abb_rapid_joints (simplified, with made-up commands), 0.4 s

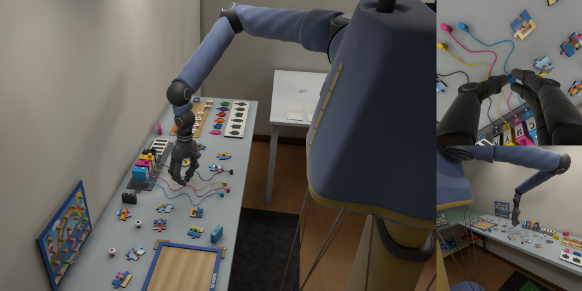R joints 84 46 -115 115 -62 -16 104, 602 -225 887, 3 4 -100, 63 78 5, 4, tips 0 -13 177, 15 13 178, -15 14 178. Torso joints 877. Base. Camera 265 1012 1842, 14 -84 -53, -99 -17 1
MoveAbsJ [83.5,45.9,-114.6,115.0,-61.7,-16.2,104.5], v10, fine, tool0;
g_MoveTo 3.6;
Set_thumb [0.0,-12.9,176.6];
Set_index [15.2,12.7,178.0];
Set_middle [-15.2,13.6,178.3];
Set_torso [876.7];
Set_base [0.0,0.0,0.0];

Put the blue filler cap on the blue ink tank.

MoveAbsJ [86.7,43.9,-113.1,103.9,-62.8,-8.2,97.2], v300, fine, tool0;
g_MoveTo 0.0;
Set_thumb [0.0,-6.5,174.5];
Set_index [15.2,7.8,176.1];
Set_middle [-15.2,8.7,176.3];
